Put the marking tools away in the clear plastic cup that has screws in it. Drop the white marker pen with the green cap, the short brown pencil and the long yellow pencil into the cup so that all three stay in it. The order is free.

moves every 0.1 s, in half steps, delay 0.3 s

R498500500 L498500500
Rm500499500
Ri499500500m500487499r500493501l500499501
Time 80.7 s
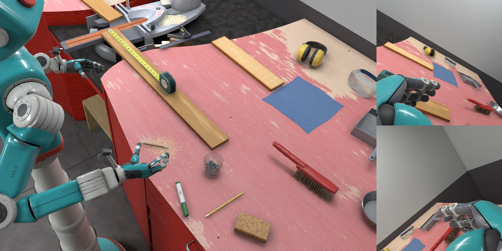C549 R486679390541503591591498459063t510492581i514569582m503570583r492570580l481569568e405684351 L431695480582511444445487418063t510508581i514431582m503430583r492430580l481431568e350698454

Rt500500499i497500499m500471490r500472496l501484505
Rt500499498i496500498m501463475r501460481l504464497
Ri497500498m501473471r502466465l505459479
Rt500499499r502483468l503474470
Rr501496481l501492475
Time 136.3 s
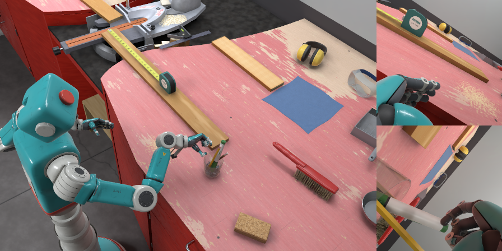C549 R529749445584533457544502590021t510509572i510553573m504528549r493527543l486526539e474752397 L431768480582511444445487418063t510508581i514431582m503430583r492430580l481431568e345765461

R420472494
R436478495
R457484495
R477492496
hold
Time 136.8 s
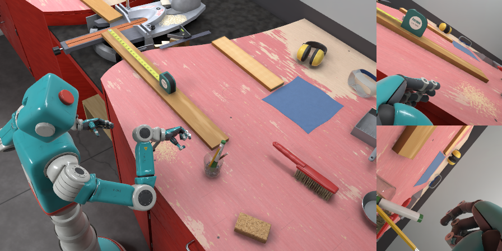C549 R509741445584533458544502590022t510509572i510553573m504528549r493527543l486526539e473753398 L431768480582511444445487418063t510508581i514431582m503430583r492430580l481431568e345765461

hold
hold
R498498498
hold
hold
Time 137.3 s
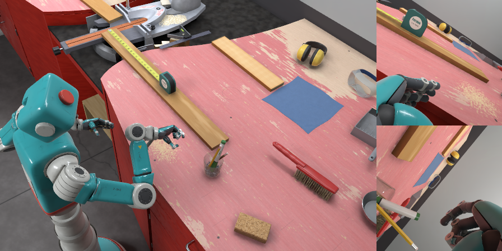C549 R505739445584533457544502590022t510509572i510553573m504528549r493527543l486526539e473754400 L431768480582511444445487418063t510508581i514431582m503430583r492430580l481431568e345765461

hold
hold
hold
hold
hold
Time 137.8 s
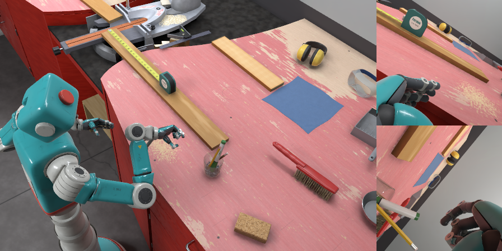C549 R505739445584533457544502590022t510509572i510553573m504528549r493527543l486526539e473754400 L431768480582511444445487418063t510508581i514431582m503430583r492430580l481431568e345765461

hold
hold
hold
hold
hold
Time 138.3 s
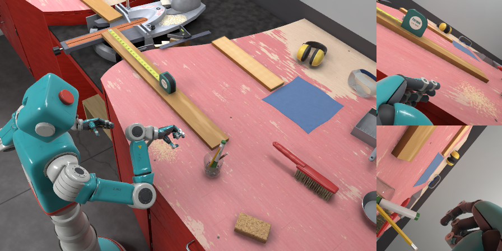C549 R505739445584533457544502590022t510509572i510553573m504528549r493527543l486526539e473754400 L431768480582511444445487418063t510508581i514431582m503430583r492430580l481431568e345765461

hold
hold
hold
hold
hold
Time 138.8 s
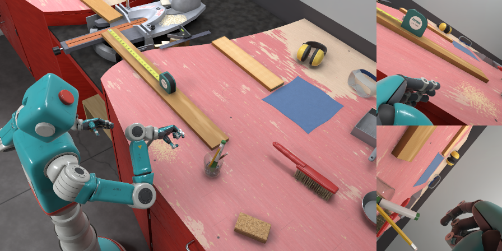C549 R505739445584533457544502590022t510509572i510553573m504528549r493527543l486526539e473754400 L431768480582511444445487418063t510508581i514431582m503430583r492430580l481431568e345765461

hold
hold
hold
hold
hold
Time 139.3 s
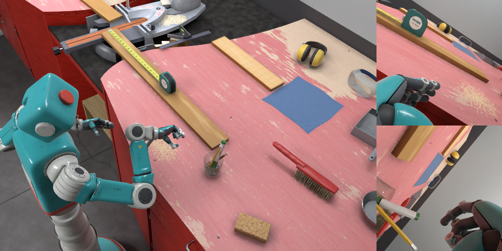C549 R505739445584533457544502590022t510509572i510553573m504528549r493527543l486526539e473754400 L431768480582511444445487418063t510508581i514431582m503430583r492430580l481431568e345765461

hold
hold
hold
hold
hold
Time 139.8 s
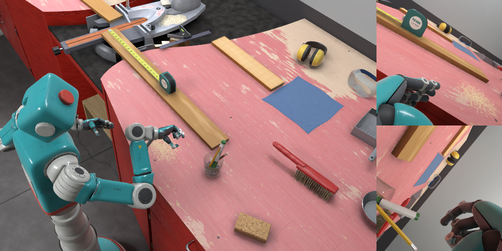C549 R505739445584533457544502590022t510509572i510553573m504528549r493527543l486526539e473754400 L431768480582511444445487418063t510508581i514431582m503430583r492430580l481431568e345765461

hold
hold
hold
hold
hold
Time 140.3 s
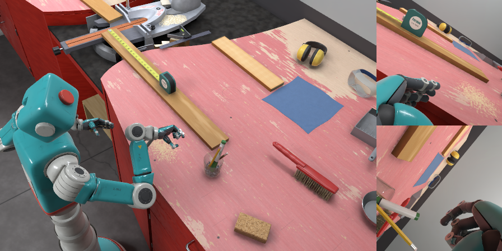C549 R505739445584533457544502590022t510509572i510553573m504528549r493527543l486526539e473754400 L431768480582511444445487418063t510508581i514431582m503430583r492430580l481431568e345765461

hold
hold
hold
hold
hold
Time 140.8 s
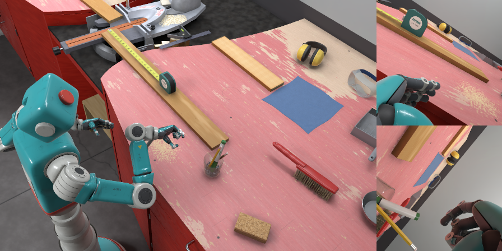C549 R505739445584533457544502590022t510509572i510553573m504528549r493527543l486526539e473754400 L431768480582511444445487418063t510508581i514431582m503430583r492430580l481431568e345765461

hold
hold
hold
hold
hold
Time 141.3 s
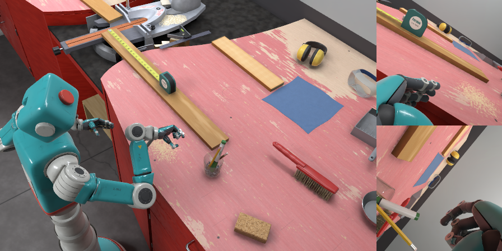C549 R505739445584533457544502590022t510509572i510553573m504528549r493527543l486526539e473754400 L431768480582511444445487418063t510508581i514431582m503430583r492430580l481431568e345765461

hold
hold
hold
hold
hold
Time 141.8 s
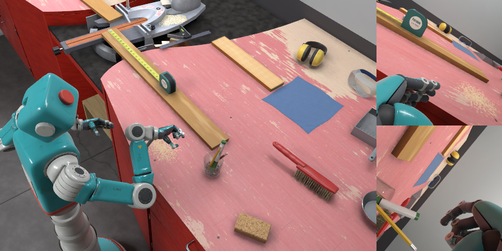C549 R505739445584533457544502590022t510509572i510553573m504528549r493527543l486526539e473754400 L431768480582511444445487418063t510508581i514431582m503430583r492430580l481431568e345765461

done
